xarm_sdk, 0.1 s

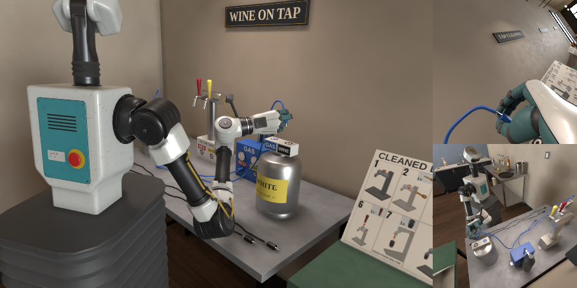R 464 -448 1108, 88 -46 -11, -39 -85 35, 10, tips 14 34 124, 24 58 125, 6 61 125, -10 43 56, -22 42 51. Base. Camera -629 -558 1363, 90 29 -32, 31 -95 1
arm.set_servo_cartesian([463.6, -447.8, 1107.8, 107.4, -68.3, 46.5])
arm.set_gripper_position(89)
arm.move_thumb(14.3, 34.1, 123.8)
arm.move_index(23.8, 57.7, 125.3)
arm.move_middle(6.1, 60.5, 125.3)
arm.move_ring(-10.0, 43.0, 56.0)
arm.move_little(-21.9, 41.9, 50.9)
base.move(0.0, 0.0, 0.0)

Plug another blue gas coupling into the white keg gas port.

arm.set_servo_cartesian([453.2, -448.8, 1099.4, 99.9, -78.8, 51.7])
arm.set_gripper_position(0)
arm.move_thumb(16.5, 47.7, 119.6)
arm.move_index(22.3, 51.8, 123.0)
arm.move_middle(5.5, 53.8, 122.0)
arm.move_ring(-9.9, 42.5, 56.1)
arm.move_little(-21.5, 41.9, 50.9)
base.move(0.0, -0.1, 0.0)
